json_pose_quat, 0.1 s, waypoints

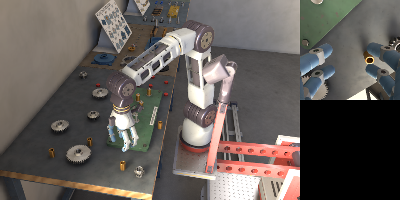R 617 369 91, 0 -1 -100, -77 64 -1, 50, tips 18 -33 147, 18 33 147, -18 33 146, -18 -33 146. Base. Camera 403 1161 826, 12 -82 -55, -99 -17 3
{"arm": {"position": [0.617, 0.369, 0.091], "rotation": [0.001, 0.427, -0.904, 0.004], "gripper": 0.050, "thumb": [0.018, -0.033, 0.147], "index": [0.018, 0.033, 0.147], "middle": [-0.018, 0.033, 0.146], "ring": [-0.018, -0.033, 0.146]}, "base": [0.000, 0.000, 0.000]}

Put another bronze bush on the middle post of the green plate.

{"arm": {"position": [0.618, 0.396, 0.085], "rotation": [0.000, 0.447, -0.894, -0.002], "index": [0.018, 0.033, 0.146], "middle": [-0.018, 0.032, 0.146]}, "base": [0.000, -0.001, 0.000]}
